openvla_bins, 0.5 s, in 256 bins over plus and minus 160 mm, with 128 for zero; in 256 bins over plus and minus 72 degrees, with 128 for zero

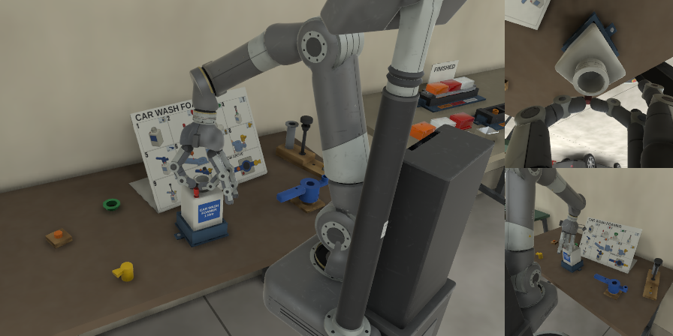R -144 52 1330, -12 96 24, 98 16 -15, 6, tips 0 -17 158, 30 94 176, 0 12 160, -30 94 176. Base. Camera 911, 6 -85 -52

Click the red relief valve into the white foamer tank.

127 134 131 128 128 128 0 128 128 128 128 128 128 128 128 128 128 128 128 128 128 128
